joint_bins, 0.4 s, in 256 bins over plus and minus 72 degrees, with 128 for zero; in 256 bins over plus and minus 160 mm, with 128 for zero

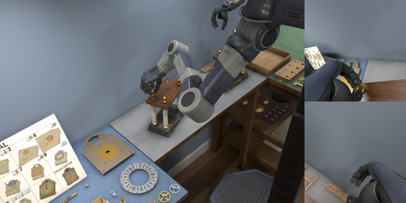R joints 75 85 -106 120 42 -62 70, 444 -281 1133, 0 -1 -100, 98 -18 0, 28, tips 15 25 125, 24 68 125, 6 68 125, -10 40 66, -21 39 59. L joints 63 51 -97 105 14 -84 77, 483 264 1053, 1 0 -100, -84 -55 -1, 11, tips 15 -33 124, 24 -58 125, 6 -58 125, -10 -42 56, -22 -42 51. Torso joints 795. Base. Camera -210 1108 1889, 49 -60 -63, -80 -59 -7

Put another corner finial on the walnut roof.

128 128 128 128 128 128 128 74 128 128 128 128 128 128 128 128 128 128 128 128 128 128 128 129 127 128 128 128 129 128 0 128 128 128 128 128 128 128 128 128 128 128 128 128 128 128 128 128 128 128
